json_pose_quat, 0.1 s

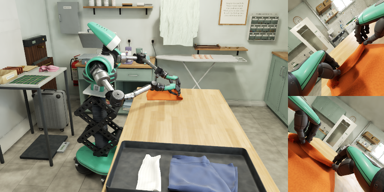R 653 -92 192, 60 18 -78, 75 23 62, 1, tips 17 41 123, 20 57 126, 4 56 126, -13 51 121, -28 53 109. L 654 55 190, 43 -13 -90, -86 27 -44, 2, tips 14 -35 126, 20 -52 126, 2 -51 128, -12 -47 121, -28 -49 109. Base. Camera 605 -1904 879, -11 92 -37, 99 12 0
{"right": {"position": [0.653, -0.092, 0.192], "rotation": [0.200, 0.560, 0.760, 0.264], "gripper": 0.001, "thumb": [0.017, 0.041, 0.123], "index": [0.020, 0.057, 0.126], "middle": [0.004, 0.056, 0.126], "ring": [-0.013, 0.051, 0.121], "little": [-0.028, 0.053, 0.109]}, "left": {"position": [0.654, 0.055, 0.190], "rotation": [0.137, -0.578, 0.784, -0.182], "gripper": 0.002, "thumb": [0.014, -0.035, 0.126], "index": [0.020, -0.052, 0.126], "middle": [0.002, -0.051, 0.128], "ring": [-0.012, -0.047, 0.121], "little": [-0.028, -0.049, 0.109]}, "base": [0.000, 0.000, 0.000]}

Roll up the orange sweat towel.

{"right": {"position": [0.654, -0.093, 0.200], "rotation": [0.205, 0.558, 0.758, 0.269], "gripper": 0.000, "thumb": [0.016, 0.054, 0.118], "index": [0.020, 0.048, 0.122], "middle": [0.005, 0.050, 0.123], "ring": [-0.013, 0.051, 0.122]}, "left": {"position": [0.654, 0.056, 0.199], "rotation": [0.161, -0.572, 0.775, -0.216], "gripper": 0.000, "thumb": [0.017, -0.059, 0.117], "index": [0.019, -0.039, 0.121], "middle": [0.004, -0.041, 0.123], "ring": [-0.012, -0.046, 0.121], "little": [-0.028, -0.050, 0.109]}}
